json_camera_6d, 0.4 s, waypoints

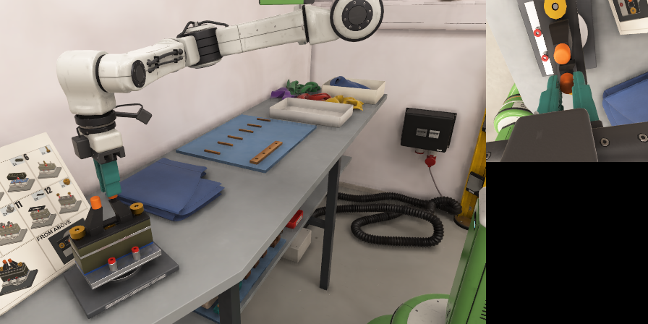R -264 49 709, 3 91 42, -65 -30 70, 17. Base. Camera 1397, -3 -91 -42
{"arm": {"position": [-0.264, 0.049, 0.709], "rotation": [-0.758, 0.293, -0.583, -0.652, -0.300, 0.696], "gripper": 0.017}, "base": [0.000, 0.000, 0.000]}

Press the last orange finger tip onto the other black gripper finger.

{"arm": {"position": [-0.264, 0.059, 0.714], "rotation": [-0.758, 0.293, -0.583, -0.652, -0.300, 0.696], "gripper": 0.000}, "base": [0.000, 0.000, 0.000]}
